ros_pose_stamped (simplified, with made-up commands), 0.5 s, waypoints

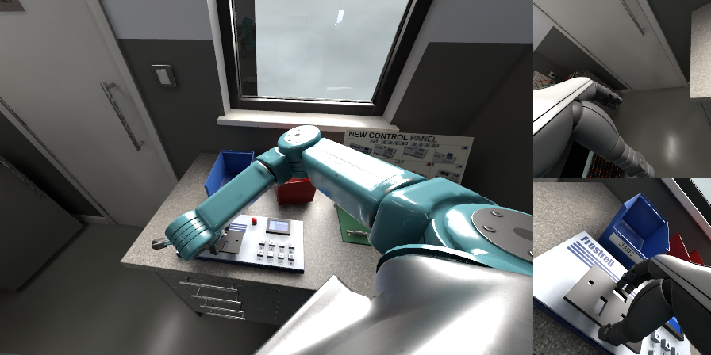R 416 -111 73, 0 0 -100, 71 -70 0, 63, tips 15 8 124, 24 86 125, 7 86 125. L 419 320 352, 0 0 -100, -100 0 0, 96, tips 15 12 123, 21 -106 124, 4 -106 125. Base. Head -37 41. Camera 105 -51 565, 60 -45 -66, -60 -80 0
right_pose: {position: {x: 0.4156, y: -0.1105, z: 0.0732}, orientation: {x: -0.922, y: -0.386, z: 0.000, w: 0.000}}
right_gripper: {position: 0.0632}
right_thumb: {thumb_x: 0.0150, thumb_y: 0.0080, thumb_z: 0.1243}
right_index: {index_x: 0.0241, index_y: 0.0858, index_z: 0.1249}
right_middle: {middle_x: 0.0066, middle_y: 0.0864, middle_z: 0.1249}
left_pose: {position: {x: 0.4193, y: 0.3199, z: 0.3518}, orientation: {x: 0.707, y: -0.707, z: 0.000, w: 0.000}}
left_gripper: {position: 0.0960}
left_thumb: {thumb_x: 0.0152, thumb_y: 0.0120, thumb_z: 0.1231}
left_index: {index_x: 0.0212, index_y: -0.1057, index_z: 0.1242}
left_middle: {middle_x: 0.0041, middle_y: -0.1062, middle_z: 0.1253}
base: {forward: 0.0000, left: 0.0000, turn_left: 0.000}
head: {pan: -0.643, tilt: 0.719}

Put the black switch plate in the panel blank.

right_pose: {position: {x: 0.4157, y: -0.1114, z: 0.0656}, orientation: {x: -0.924, y: -0.383, z: 0.019, w: 0.000}}
right_gripper: {position: 0.0486}
right_thumb: {thumb_x: 0.0159, thumb_y: 0.0214, thumb_z: 0.1243}
right_index: {index_x: 0.0236, index_y: 0.0781, index_z: 0.1245}
right_middle: {middle_x: 0.0064, middle_y: 0.0808, middle_z: 0.1242}
left_pose: {position: {x: 0.4193, y: 0.3202, z: 0.3518}, orientation: {x: 0.707, y: -0.707, z: 0.000, w: 0.000}}
